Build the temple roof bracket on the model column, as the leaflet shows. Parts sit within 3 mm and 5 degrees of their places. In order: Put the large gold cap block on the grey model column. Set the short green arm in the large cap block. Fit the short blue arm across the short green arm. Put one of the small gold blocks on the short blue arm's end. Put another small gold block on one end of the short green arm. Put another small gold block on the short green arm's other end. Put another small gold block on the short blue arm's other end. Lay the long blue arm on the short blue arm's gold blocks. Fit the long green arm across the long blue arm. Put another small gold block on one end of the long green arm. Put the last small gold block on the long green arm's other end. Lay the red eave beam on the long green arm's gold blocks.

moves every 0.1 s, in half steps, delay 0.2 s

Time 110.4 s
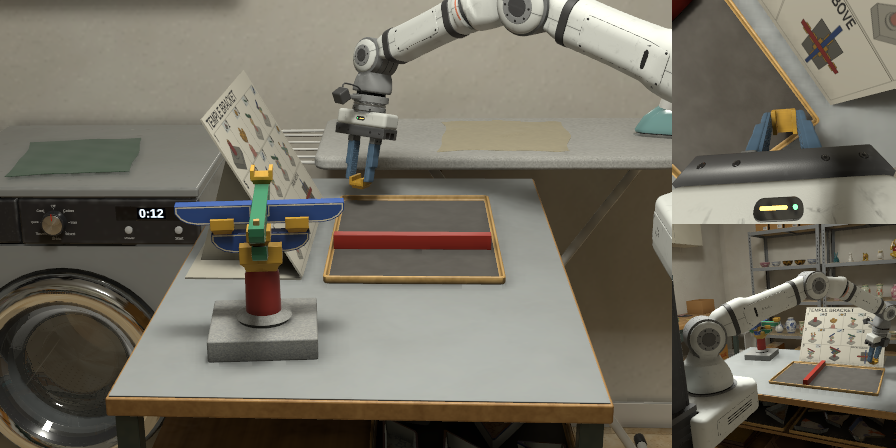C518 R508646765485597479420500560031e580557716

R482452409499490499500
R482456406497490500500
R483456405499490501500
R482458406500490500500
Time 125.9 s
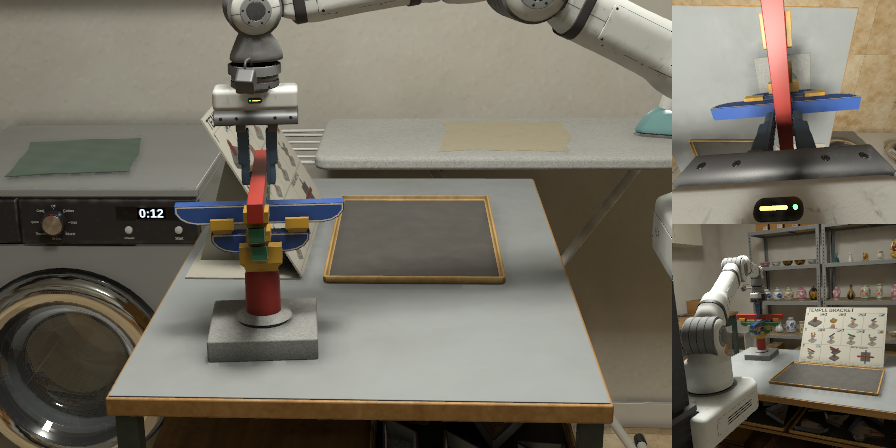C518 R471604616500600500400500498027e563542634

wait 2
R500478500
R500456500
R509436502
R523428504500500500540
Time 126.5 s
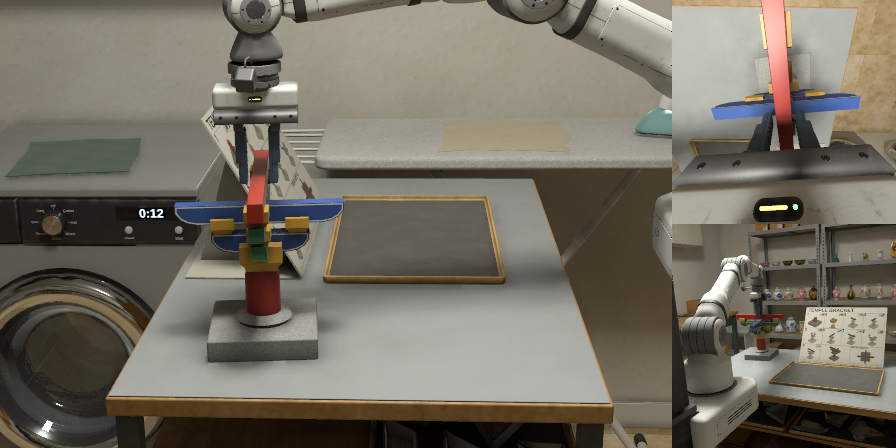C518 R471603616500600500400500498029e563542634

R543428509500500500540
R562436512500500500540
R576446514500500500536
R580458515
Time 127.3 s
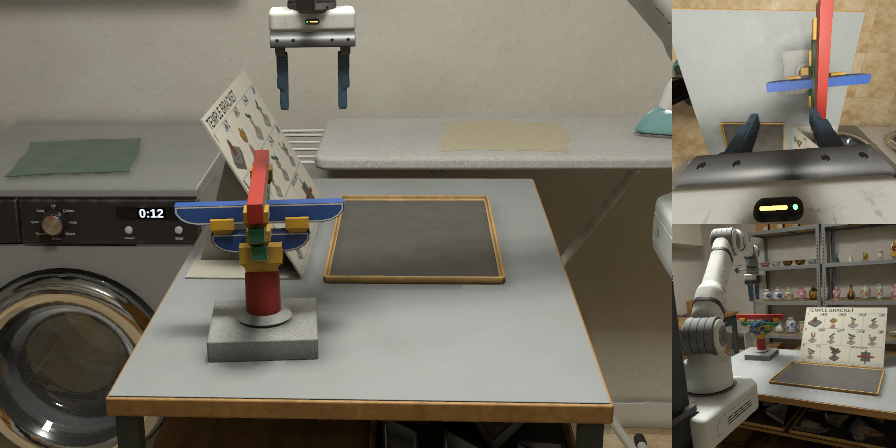C518 R492579620499600499400499498070e584515638

R530520505
R514520502
R504514501
hold
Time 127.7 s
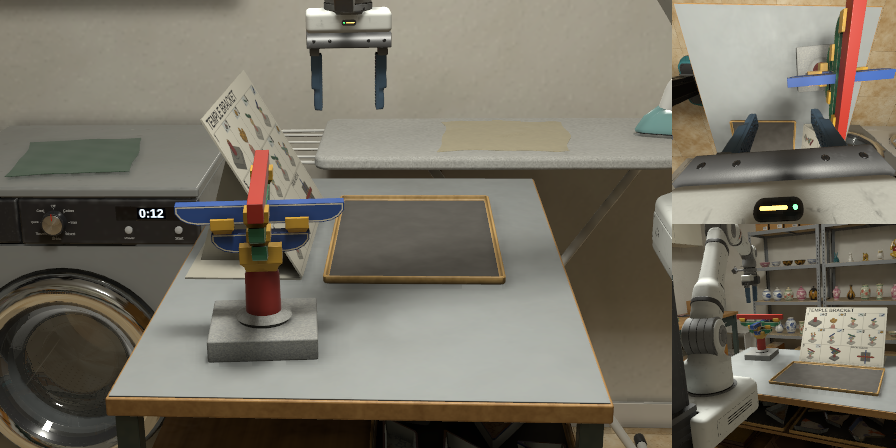C518 R503581621499600499400499498070e593508639

hold
hold
hold
hold
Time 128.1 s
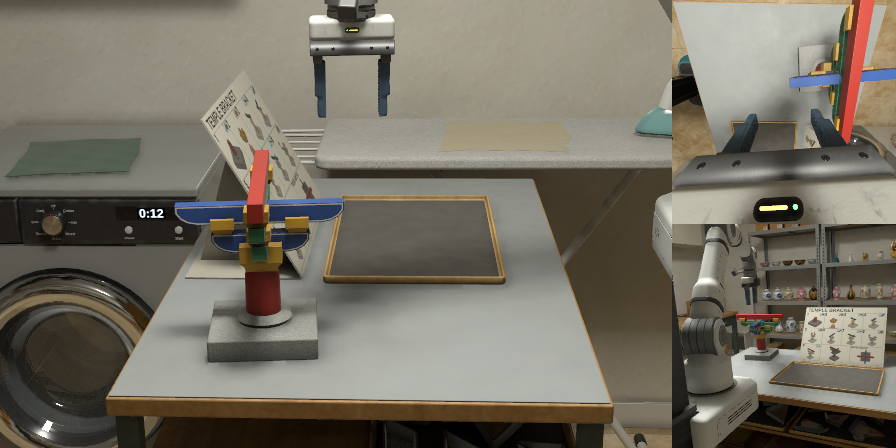C518 R503583622499600499400499498070e593508639

hold
hold
hold
hold
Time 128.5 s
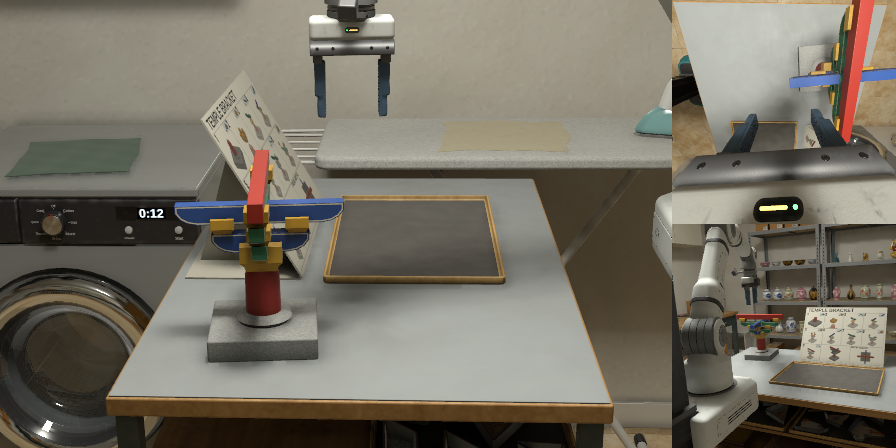C518 R503583622499600500400499498070e593508639

hold
hold
hold
hold
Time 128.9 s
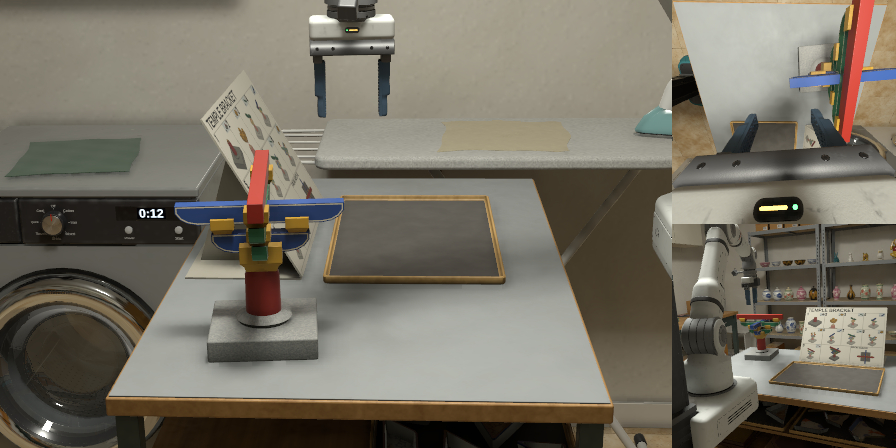C518 R503583622499600500400499498070e593508639

done
